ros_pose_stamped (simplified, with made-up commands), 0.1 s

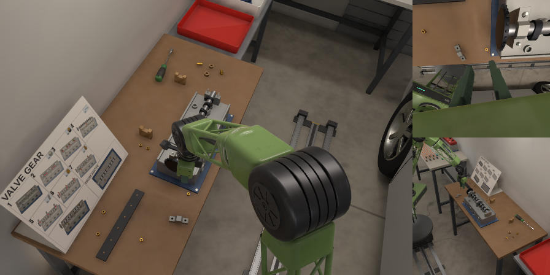R 713 22 167, 1 0 -100, 83 -56 1, 32. Base. Camera 194 300 1205, 50 -31 -81, -40 -91 11
pose: {position: {x: 0.7133, y: 0.0221, z: 0.1674}, orientation: {x: 0.883, y: 0.469, z: 0.002, w: 0.002}}
gripper: {position: 0.0318}
base: {forward: 0.0000, left: 0.0000, turn_left: 0.000}

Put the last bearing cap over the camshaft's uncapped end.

pose: {position: {x: 0.6822, y: 0.0430, z: 0.1284}, orientation: {x: 0.875, y: 0.485, z: -0.002, w: 0.001}}
base: {forward: -0.0001, left: 0.0000, turn_left: 0.000}
